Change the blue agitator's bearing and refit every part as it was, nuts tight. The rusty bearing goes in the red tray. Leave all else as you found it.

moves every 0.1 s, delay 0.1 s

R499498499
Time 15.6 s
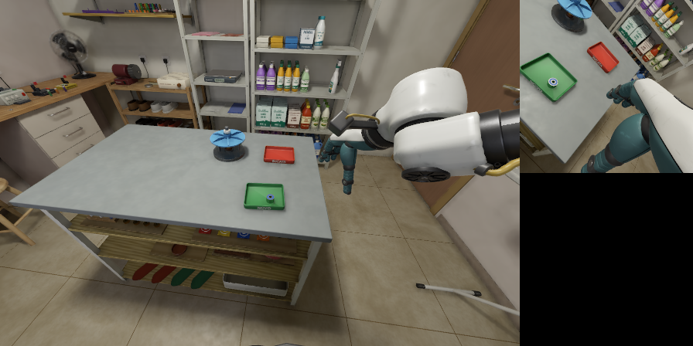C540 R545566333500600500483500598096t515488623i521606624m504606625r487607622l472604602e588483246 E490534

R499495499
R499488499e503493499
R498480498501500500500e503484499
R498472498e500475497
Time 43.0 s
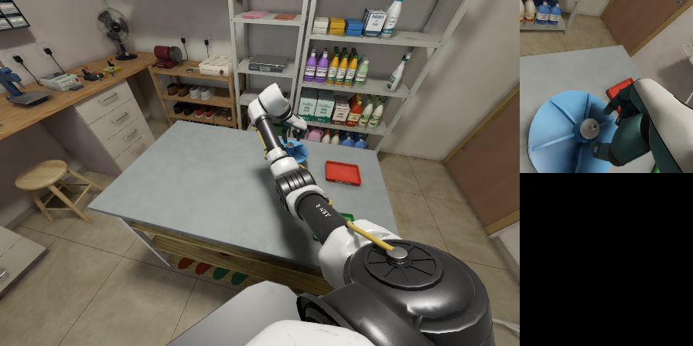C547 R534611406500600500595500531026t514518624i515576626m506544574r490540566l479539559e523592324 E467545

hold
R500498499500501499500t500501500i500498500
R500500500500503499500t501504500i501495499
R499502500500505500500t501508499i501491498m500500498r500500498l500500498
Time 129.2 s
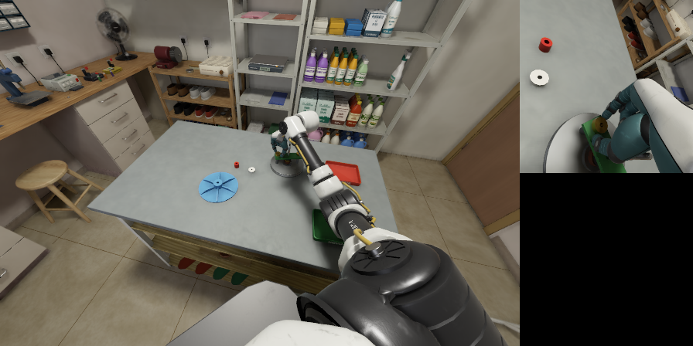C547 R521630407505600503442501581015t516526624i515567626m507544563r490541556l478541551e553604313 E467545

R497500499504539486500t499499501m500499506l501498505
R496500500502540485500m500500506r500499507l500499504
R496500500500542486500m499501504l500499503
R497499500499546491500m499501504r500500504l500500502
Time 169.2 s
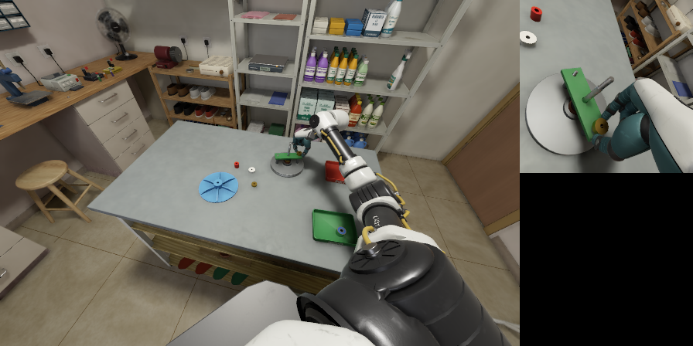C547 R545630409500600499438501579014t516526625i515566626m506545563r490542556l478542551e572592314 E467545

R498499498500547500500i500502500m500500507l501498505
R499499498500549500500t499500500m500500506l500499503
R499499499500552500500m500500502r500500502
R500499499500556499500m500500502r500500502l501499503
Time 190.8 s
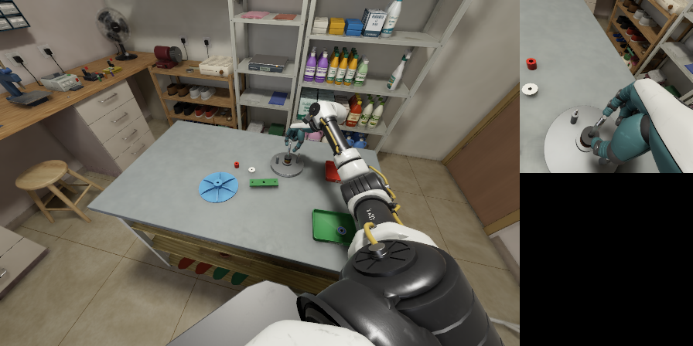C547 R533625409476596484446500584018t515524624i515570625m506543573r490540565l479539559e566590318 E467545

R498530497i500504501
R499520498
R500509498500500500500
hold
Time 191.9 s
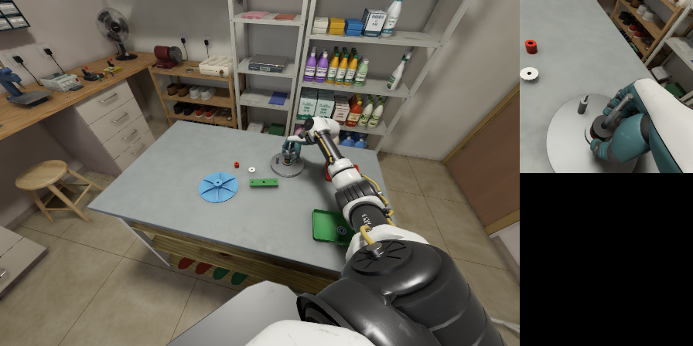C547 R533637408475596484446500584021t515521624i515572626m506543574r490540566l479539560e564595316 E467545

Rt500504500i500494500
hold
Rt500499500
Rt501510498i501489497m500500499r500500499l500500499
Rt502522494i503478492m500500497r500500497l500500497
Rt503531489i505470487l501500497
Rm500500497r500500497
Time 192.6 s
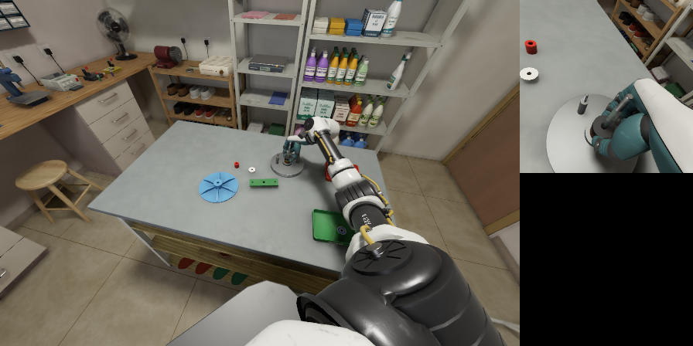C547 R533637408475596484446500584014t515525624i515566625m507543572r490540564l479539558e564595316 E467545

Rt502531489i505471488m500500497r500500497l501501497
Rm500500497
Rm500500497r500500497l500500498
R499494498t504530489i502470487m500500497r500500497l500500498
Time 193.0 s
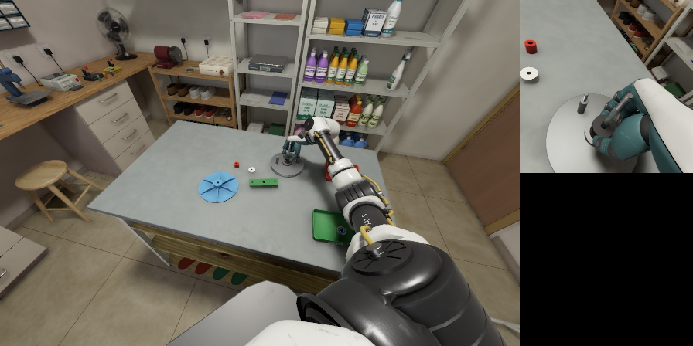C547 R533637408475596484446500584013t514526624i519566625m507544569r490540561l479540555e564595316 E467545

R499490498
R500482499t507530489m500500497r500501497l500501498
R500473499
R500462499
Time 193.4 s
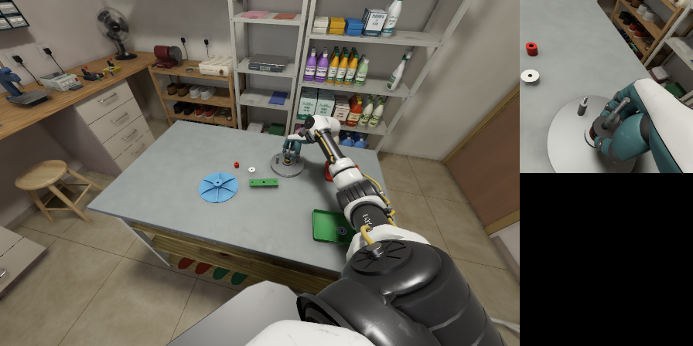C547 R533634407475596483446501584013t512526624i518565625m507544565r490541558l479540553e565594316 E467545

R500453499t508531489m500501498r499501499l500501499
R500456499
R500466498
R500480498t507531488i503471488r500502499
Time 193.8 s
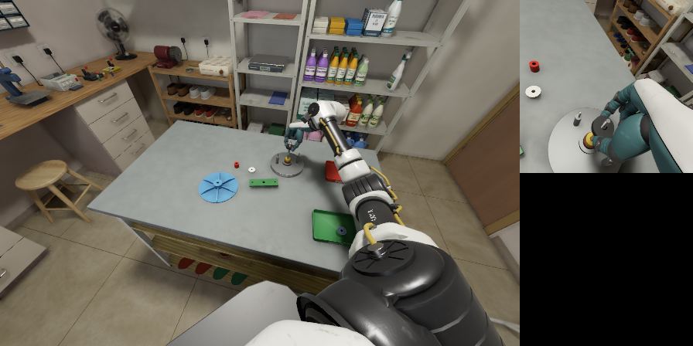C547 R532620408476596484446500584014t514526624i517565625m507545563r490542557l478541552e567590317 E467545

hold
hold
hold
R500486498t503528490i505473489
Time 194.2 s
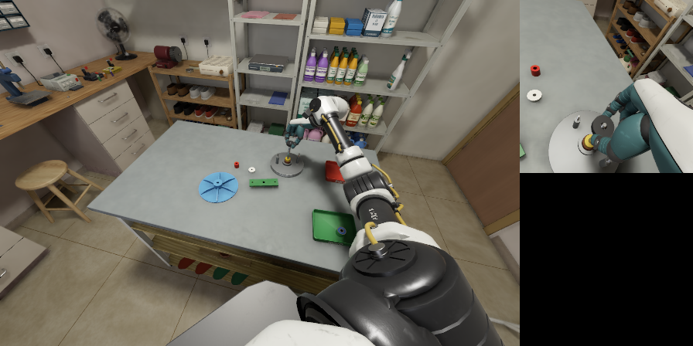C547 R533617408475596484446500584014t517526624i515566625m507545563r490543556l478541551e568589318 E467545

R498475498t502523493i504477492
R489466496t501520494i503480493
R478468492t501518495i503482494
R466494488t501517495i503483495
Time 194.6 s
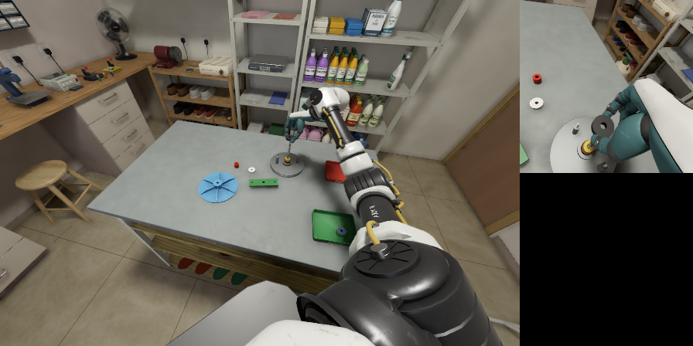C547 R530608407475596484446500584014t517526624i515566625m507545563r490543556l478541551e567587319 E467545

R458524487t500516496i502484496
R454539487t500515496i502485496
R455538487t500514497i502485496
R455535487
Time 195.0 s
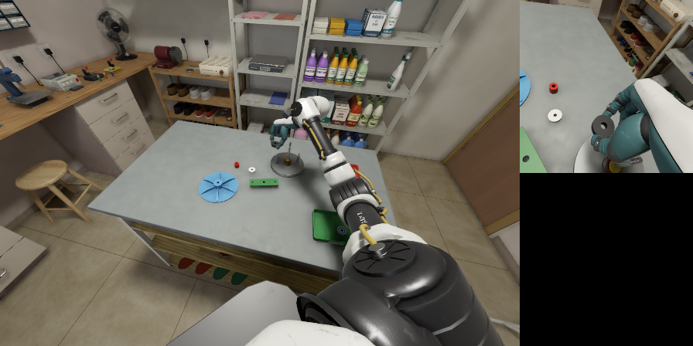C547 R514617403475596484446500584014t517526624i515566626m507545563r490543556l478541551e560595318 E467545

R456534486t500513497i502486496
R458534487
R462535488
R474535492
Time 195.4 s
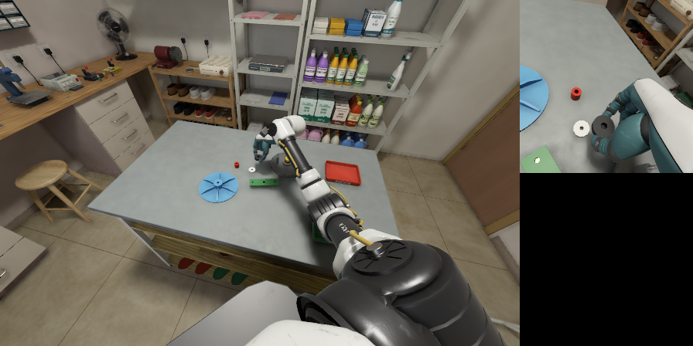C547 R497631398475596484446500584015t516525624i515566626m507545563r490543556l478541551e547606313 E467545

R488532495
R497525498
R500517498
R500507499
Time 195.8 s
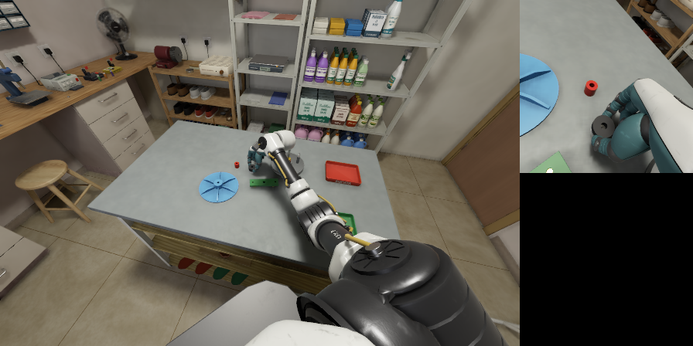C547 R492644397475596484446500584015t516525624i515566626m507545563r490543556l478541551e540610309 E467545

hold
hold
R500499498500499500500t500510498i502490498
R500499499500498500500t500503499i501497499
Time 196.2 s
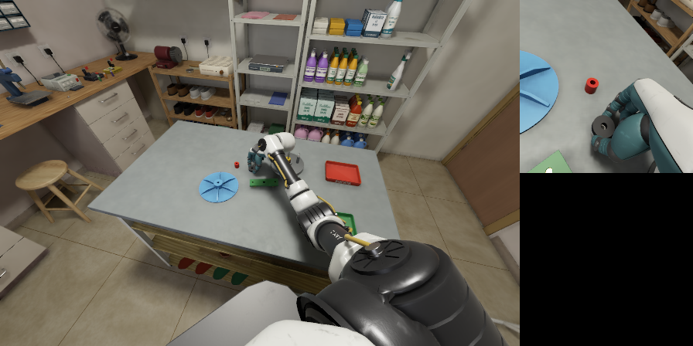C547 R492645397475596484446500584015t516525624i515566626m507545563r490543556l478541551e540611309 E467545

R500498499500499500500t500499500i500501500
R500497499500501500500t500497500i499503500
R500496498t500495500i499505500
R499493498t500493500i500508500m500499505r500498504l500499502
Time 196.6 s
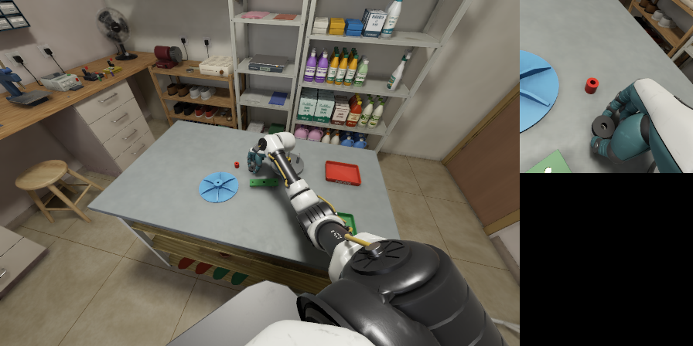C547 R492645397475596484445500584018t516523624i515569626m507545563r490543556l478541551e540610309 E467545

R500485498t499496500i500506500m500498507r500499503l500498505
R502476500t499499500m500498507r500498507l500499504
R511466503i501500500m500500506r500500504
R522459506m500501505r500500504l501500502
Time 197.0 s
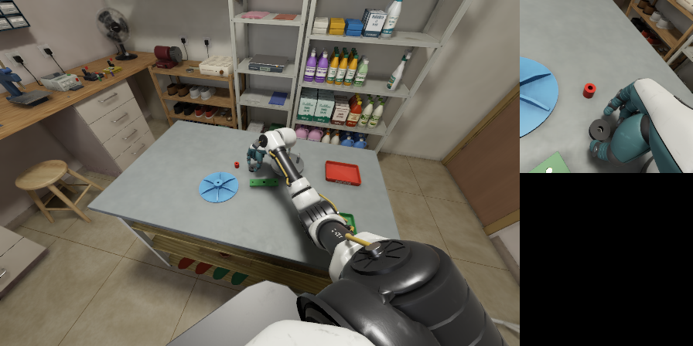C547 R492639397475596484445500584025t515518624i515575626m507542570r490541561l478540556e541610310 E467545

R531457508i500499500r500500502
R536457510r500500502l500500502
R539460511l500500502
R541464512r500500502
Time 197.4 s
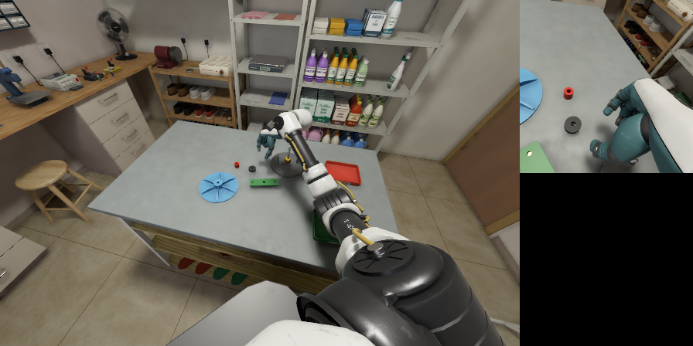C547 R505623401475596484445500584025t515519624i515574626m507543574r490541564l478540558e551602315 E467545

R546470513r500499501
R548477513r500499501
R550486514l501499501
R547493513
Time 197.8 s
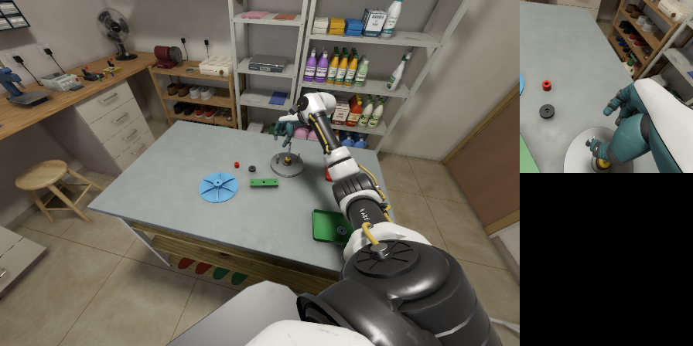C547 R524612407475596484445500584025t515519624i515574626m507543574r490540566l478540559e562592320 E467545

R538497510
R526497506
R513498502
hold
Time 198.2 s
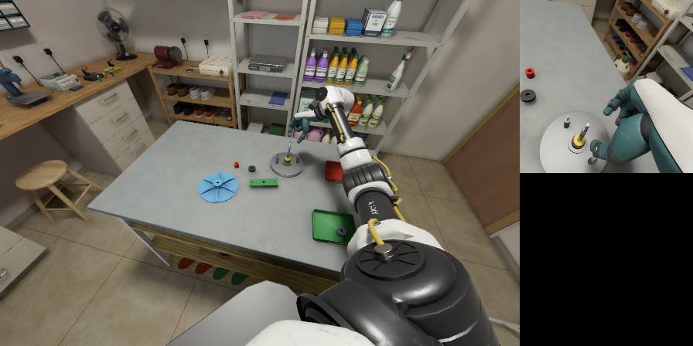C547 R537611411475595484445500584025t515519624i515574626m507543574r490540566l479539560e566584322 E467545

R500498498
hold
hold
R496507496t500502500i500496500
R492518494t500507499i501492499m500500499r500500499l500500499
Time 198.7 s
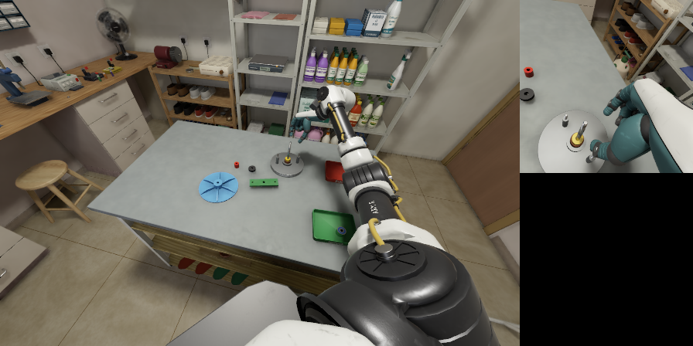C547 R538612412475596484445500584025t515519624i515574626m507543574r490540566l479539560e566584322 E467545

R487533491t500502500i500497500m499500500r499500500l500501500
R486541490500501500500t501507499i501493499m500500499r500500499l500500499
R490546491t500501500i500499500m500500501r500500501l500500501
R495542495i500501500
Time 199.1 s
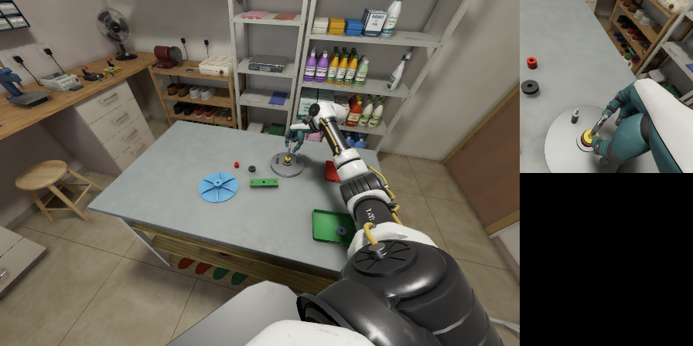C547 R533626409475596484446500584016t515525624i516567625m506543573r490540566l479539559e566590318 E467545

R498532497
R499521498
R500510498
hold
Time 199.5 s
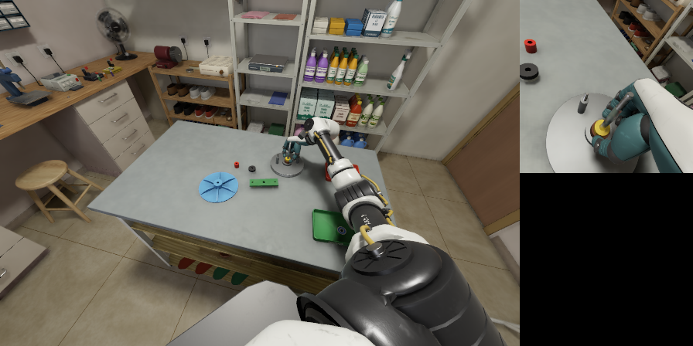C547 R533639408475595484446500584017t515524624i515569625m507543574r490540567l479539560e564595316 E467545

hold
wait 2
Rt500504500i500495500
hold
Ri500495500
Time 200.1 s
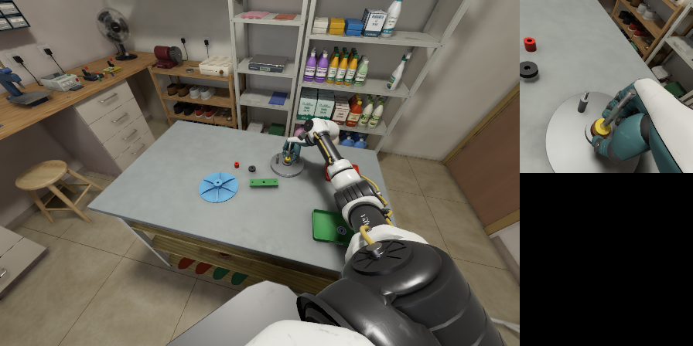C547 R533639408475596484446500584014t515526624i516567626m507543574r490540567l479539560e563595316 E467545

Rt500500501i500495500
Rt500501500i500498499r500500499
Rt500506499i500494498m500500498r500500498l500500498
Ri500495498m500500497r500500497l501500497
Rt500506498m500500497r500500497
Ri501495499m500500497r500500497l501501497
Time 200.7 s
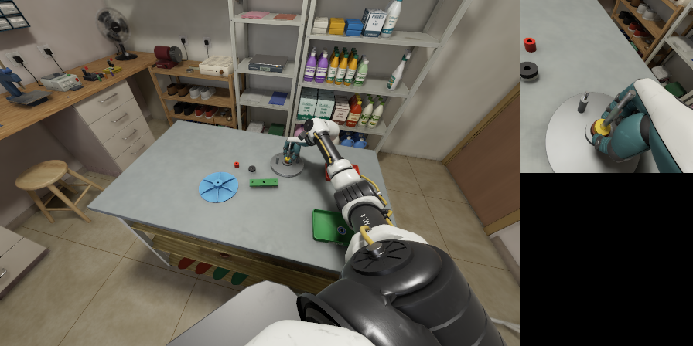C547 R533639408475596484446500584010t515528624i515563625m507544573r490540565l479539558e563595316 E467545

Rt500506499m500500497r500500497
R500497499m500500497r500500497l500500498
R500489499m500500497r500500497l500500498
R500477498m500500497r500501498
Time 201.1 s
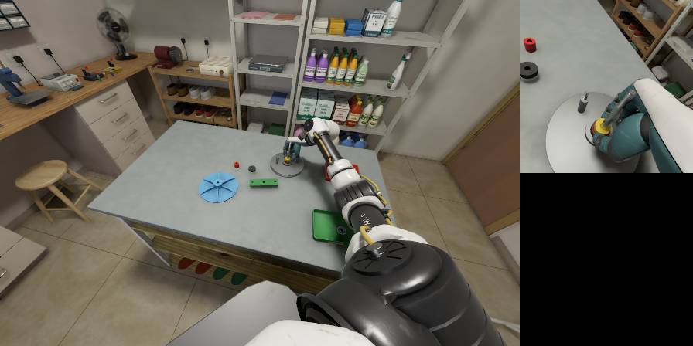C547 R533639408475596484446500584009t515529624i516563625m507544569r490540561l479540555e563595316 E467545

R499461498l500501499
R500450498l500501499
R499442499r500501499
R496444498
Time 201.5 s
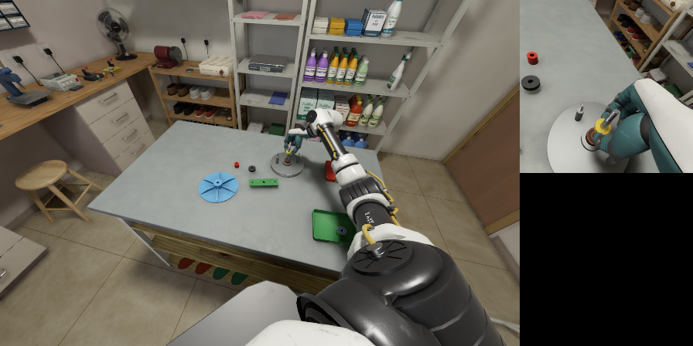C547 R533626408475596484446500584009t515529624i516563625m507544566r490541559l478540554e567592317 E467545

R479457498
R461475496
R447490496t501506499i500494499
R444498496t501505499i500495499
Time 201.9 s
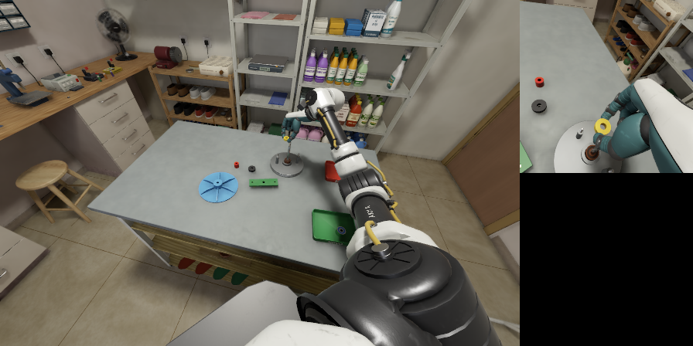C547 R525609408475596484446500584009t515529624i516563625m507544566r490541559l478541553e563589321 E467545

R443506495
R445512495
R448521495
R451527496
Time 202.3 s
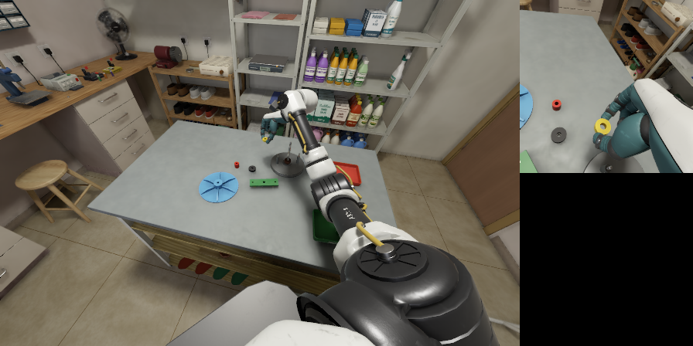C547 R503611406475596484446500584009t515529624i515563625m507544566r490541559l478541553e546595322 E467545

R454531496
R456533496
R458535496
R464534496
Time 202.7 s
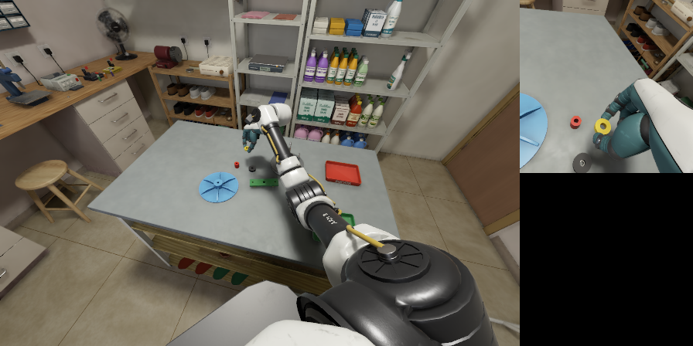C547 R484624405475595483446500584009t515529624i515563625m507544566r490541559l478541553e530600319 E467545

R477533497
R490531498
R498524499
R500515498
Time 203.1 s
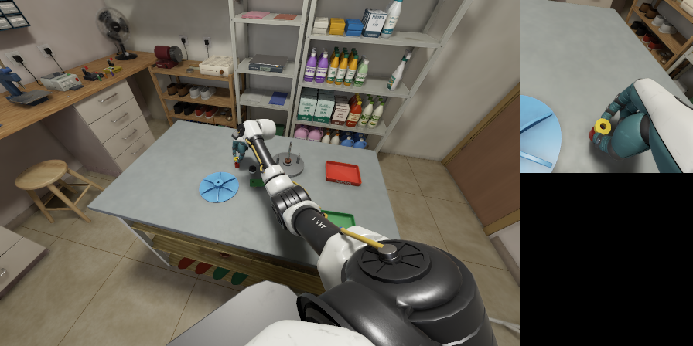C547 R474639405475596484446501584009t515529624i515563625m507544566r490541559l478541553e522602316 E467545

R500506498
hold
Rt501506499
Rt501505499
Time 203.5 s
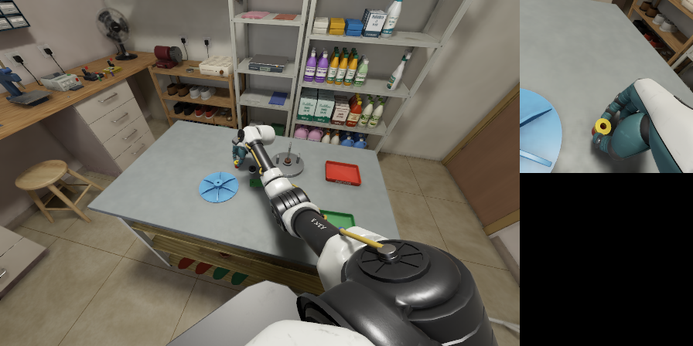C547 R474643405475596484446500584009t515529624i515563625m507544566r490541559l478541553e521603316 E467545

hold
R500499499500499499500t500503499i500497499
R500499499500498499500t499500500i500500501
Rt500498500i500502500
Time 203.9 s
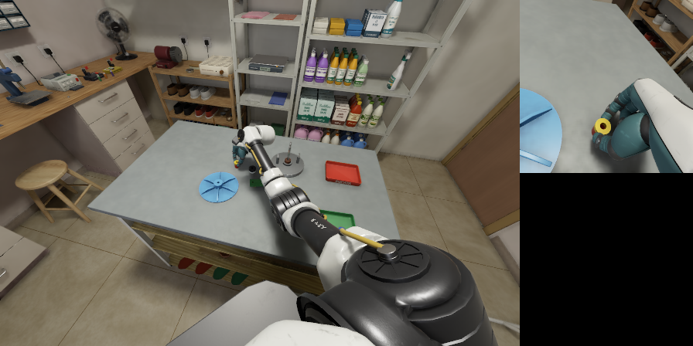C547 R474643405475596484446500584009t516529624i515563625m507544566r490541559l478541553e521602316 E467545

R500498499500501500500t500496500i500504500
R500496499t500489500i500511499m500500502r500500502l500500501
R499494498t500491500m500500505l500499504
R499488498t500494500i500507500
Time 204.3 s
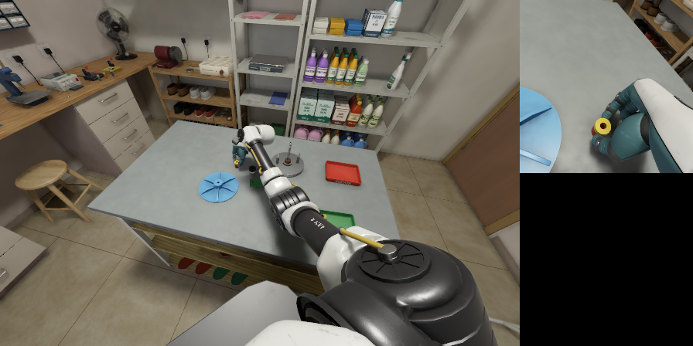C547 R474643405476596483446501584016t515524624i515568625m507544567r490541559l478541553e521602316 E467545

R500480498t500499500m499500505r500500502l500500503
R500467499l500500502
R500455499m500500503r500500502
R503446499r500500502
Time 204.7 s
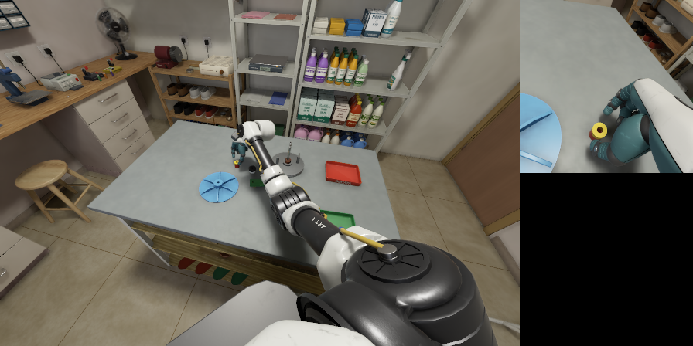C547 R474636405476596484446501584025t515519624i515575625m506543573r490541562l478540557e521602317 E467545

R510443500m500500501l501500501
R523450501r500500502
R538464503500500500500
R550479504l500499501
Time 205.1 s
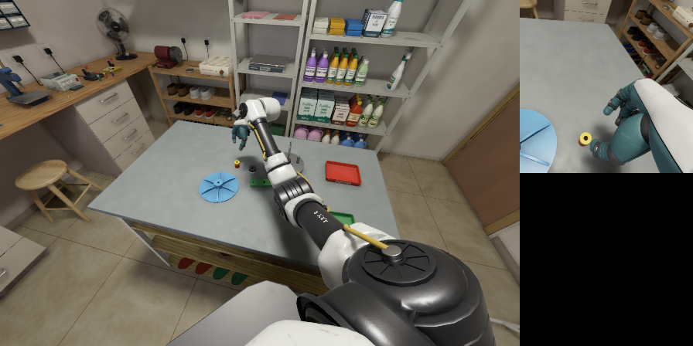C547 R478615405476596484446500584025t515519624i515575625m506543574r490541564l479540559e524597321 E467545

R556489504r500499501
R557496504
R557499504r500499501
R556500504
